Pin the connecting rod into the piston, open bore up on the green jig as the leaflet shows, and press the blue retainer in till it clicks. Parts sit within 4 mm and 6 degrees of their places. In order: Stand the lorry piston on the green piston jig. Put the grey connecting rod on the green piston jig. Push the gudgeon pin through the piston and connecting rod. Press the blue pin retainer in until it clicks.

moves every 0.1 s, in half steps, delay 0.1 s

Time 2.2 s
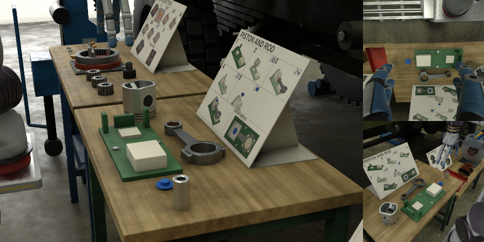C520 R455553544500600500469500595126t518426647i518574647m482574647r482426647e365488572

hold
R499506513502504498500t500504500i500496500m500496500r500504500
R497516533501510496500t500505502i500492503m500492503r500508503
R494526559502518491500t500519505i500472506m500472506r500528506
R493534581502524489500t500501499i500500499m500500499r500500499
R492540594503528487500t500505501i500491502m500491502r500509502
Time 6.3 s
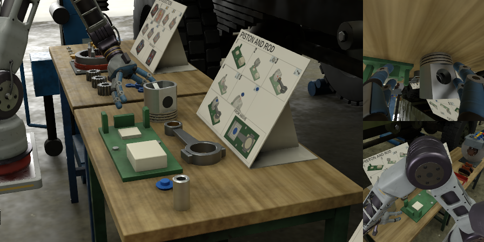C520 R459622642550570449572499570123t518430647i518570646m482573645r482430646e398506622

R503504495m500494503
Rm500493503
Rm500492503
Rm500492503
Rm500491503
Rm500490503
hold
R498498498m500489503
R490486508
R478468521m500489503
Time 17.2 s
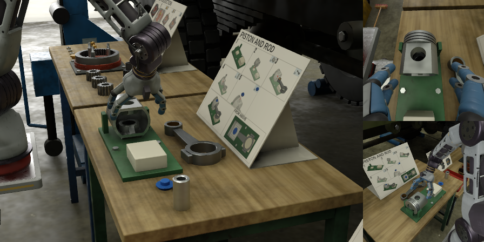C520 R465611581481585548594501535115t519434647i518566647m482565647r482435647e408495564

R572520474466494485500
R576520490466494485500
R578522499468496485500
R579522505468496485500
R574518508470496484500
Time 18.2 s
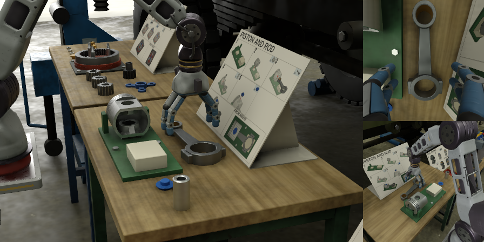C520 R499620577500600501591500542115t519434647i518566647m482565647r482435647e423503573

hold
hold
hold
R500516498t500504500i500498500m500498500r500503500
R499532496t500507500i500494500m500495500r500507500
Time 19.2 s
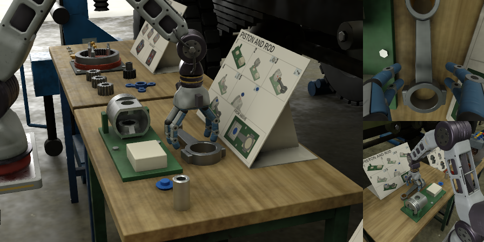C520 R499631576500600500591500542086t519448647i518550647m482551647r482451647e429506573

R500518500t500506500i500489500m500490500r500512500
R500510500t500507500i500489500m500489500r500510500
Rt500508500i500496500m500490500r500505500
Rt500508500i500495500m500496500r500503500
Rt500508500m500497500
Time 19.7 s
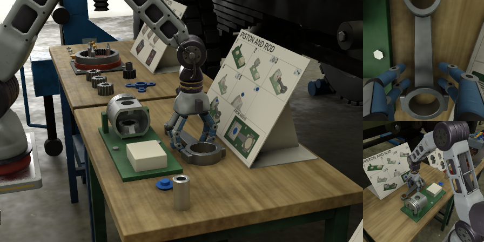C520 R499633576500600500591500542064t519459647i518539647m482537647r482463647e430507573

Rt500505500
Rt500502500i500496499m500495499r500504500
Rt500507499i500488498m500487498r500513498
Rt500501500i500500499m500500499r500501500
Rt500501500i500500501m500500501r500500501
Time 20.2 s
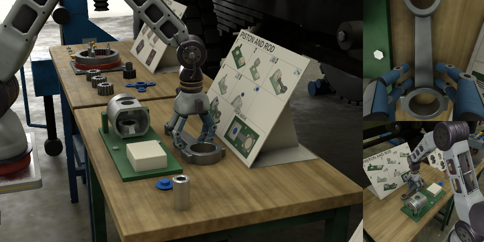C520 R499633576500600500591500542046t519467646i518530646m482529646r482471646e430507573

Rt500502501i500500501m500500501r500500501
Rt500507500i500493500m500493500r500506500
Rt500510500i500490500m500490500r500510500
Rt500511500i500488500m500488500r500511500
Ri500495500m500500499r500502500
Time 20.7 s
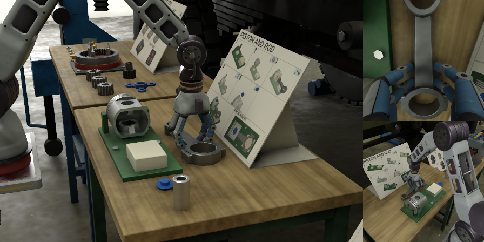C520 R499633576500600500591500542034t519475647i518525647m482527648r482474648e430507573

Rt500501500i500498500m500497499r500503499
Rt500514495i500479492m500477492r500523492
Rt500527487i500460480m500458480r500541480
Rt500536480i500449467m500448467r500551467
R500496500i500450468m500449468r500550468
R500478500500502498500
R501458494
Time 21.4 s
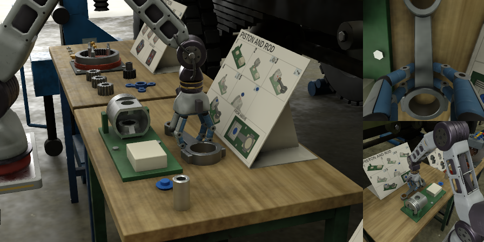C520 R499633576500600500591500542029t519478646i518524646m482526646r482476646e429507573

R499438478500502498500i500451469m500449469
R499422457498504498500
R496432433498504498500
R491452414498506498500
R480468408498506500500
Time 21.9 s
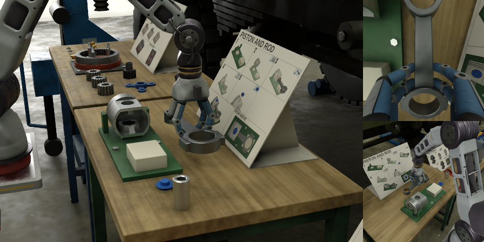C520 R498620565501600500592499539029t519479646i518524646m482526647r482476646e421502567

R467470413498506498500
R445478428496506499500
R427486446496506499500
R417494469
R421498487498504498500
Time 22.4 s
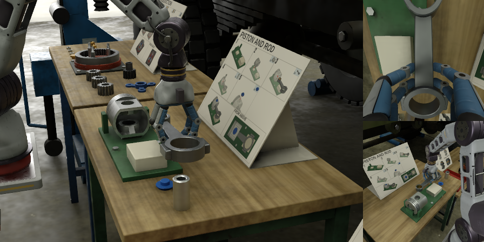C520 R484617545501600498594499534029t519479646i518524646m482526647r482476647e409496562

R438498495
R458494497498502500500
R479490498
hold
R498490502498500500500
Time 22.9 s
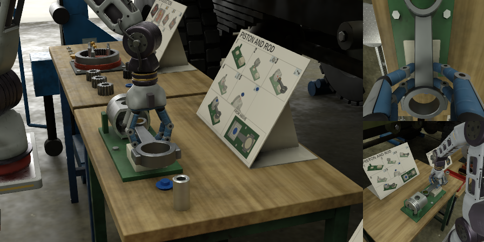C520 R472619544501600498595499532029t519479646i518524646m482526647r482476647e403494562

hold
hold
hold
R494492511
R489494523
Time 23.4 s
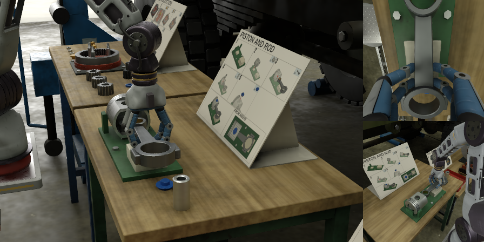C520 R472619544501600497595500532029t519479646i518524646m482526647r482476646e403494563

R486494530
R488490531
R488490529
R490490527
R493490516
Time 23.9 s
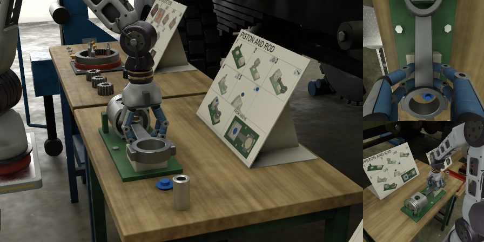C520 R469620552501600497595500532029t519479646i518524646m482526647r482476647e400493566

hold
R500488500
hold
R498488502
R494490518
R489490533
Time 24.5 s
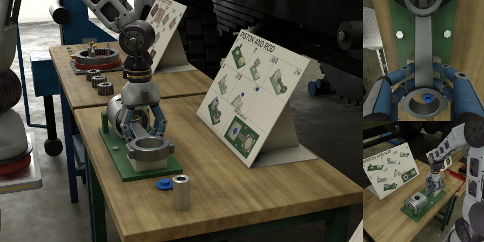C520 R468620554501600497595500532029t519479646i518524646m482526647r482476646e399492566

R486490540500498500500
R486488540
R487490536502500500500
R491490524
R497488513
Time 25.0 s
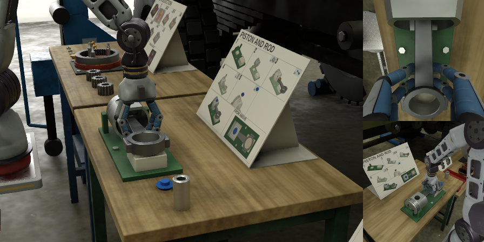C520 R465620564501600498595500533029t519479646i518524646m482526647r482476646e397492569

R499488504
hold
hold
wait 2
R502490498500500500500
R502492498
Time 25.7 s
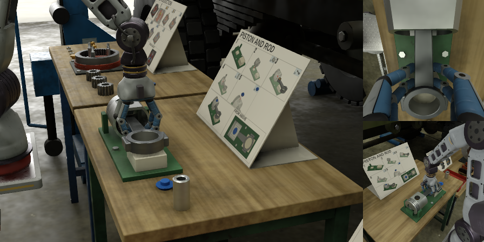C520 R465620565501600499595500533029t519479646i518524646m482526647r482476646e397492569

R500494500
R500496500
R500496500
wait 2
R500506500500500500500t500518493i500472489m500471489r500529489
R500508500t500499500i500499500m500499500r500501500
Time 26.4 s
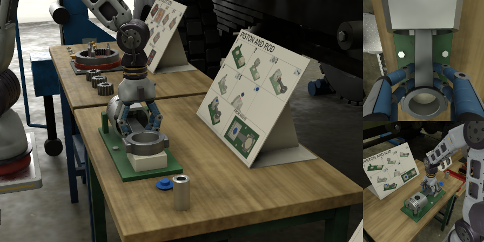C520 R465621565501600499595499533029t519478646i518524646m482526647r482476646e398492569

Ri500500501m500501500r500500501
Ri500501500r500500499
Rt500501500r500501500
Rt500500499i500501500m500501500r500500499
Rt500496500i500504500m500504500r500497500
R498498500t500492500i500508500m500507500r500493500
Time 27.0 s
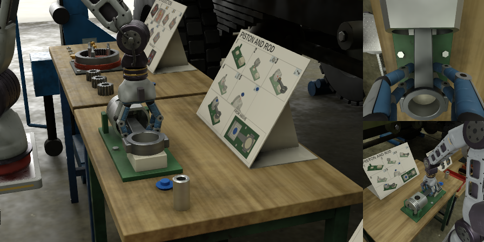C520 R465622565501600499595499533035t519475646i518526647m482528647r482473647e398492569

R498476500t500492501i500506500r500493500
R499454496t500495501m500503500r500496500
R503444487m500499500r500499500
R512452473500500502500r500501500
R521470448m500499500
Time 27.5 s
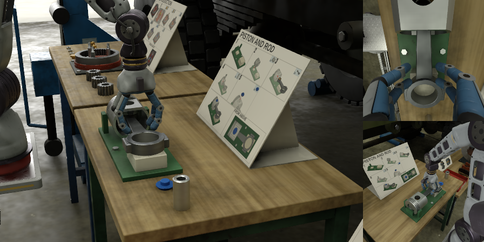C520 R465612563501600499595499533049t519467647i518533647m482533647r482467647e391490569

R531490428
R538498412
R541502405500500500500
R540502403
R541502405500502500500
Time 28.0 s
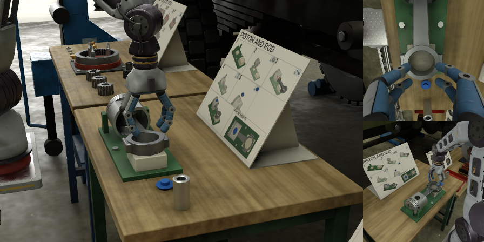C520 R475610541500600500595500533049t519467647i518533647m482533647r482467647e401493561

R543502405
R542502403
R540502403
R541502405
R538502410
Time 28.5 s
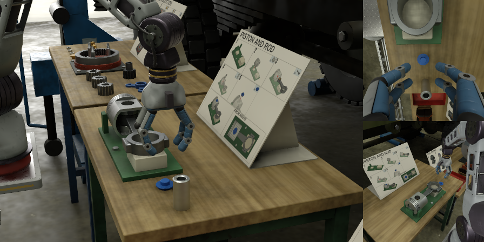C520 R486610515500600501595500532049t519467647i518533647m482533647r482467647e414500548

R534502421
R526502439500500500500
R518502461
R508500480
hold
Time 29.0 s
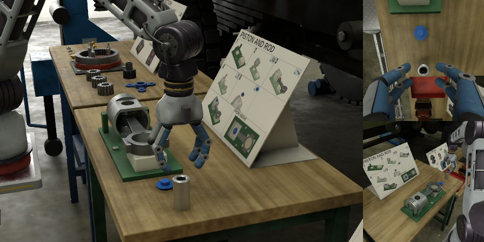C520 R493611498500600501595500532049t519467647i518533647m482533647r482467647e421506541

hold
hold
hold
R502518500t499501500i500499500m500499500
R502534500t499505499i500493499m500494499r500506499
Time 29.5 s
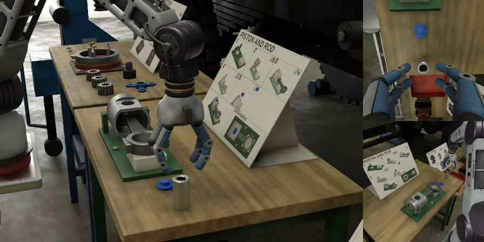C520 R493612498500600501595500532049t519467647i518533647m482533647r482467647e421506540

R500536500498500500500t500502500i500498500m500498500r500502500
R498528500
R500526500t500499500i500502500m500502500
R500520500r500499500
R500512500
